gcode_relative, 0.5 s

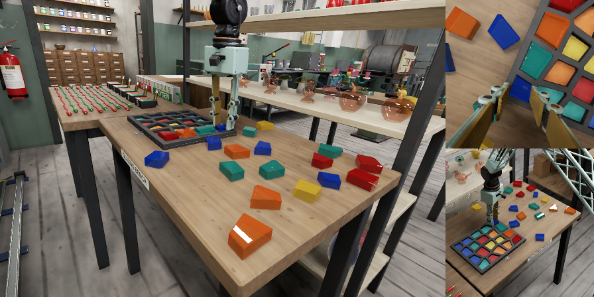R 874 -15 848, 3 1 -100, -28 96 0, 45. Camera 384 -637 1073, 58 72 -38, 80 -60 6

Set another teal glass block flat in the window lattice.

G91 G1 X-0.1 Y0.1 Z8.3 A0.0 B0.0 C0.0 S60.5
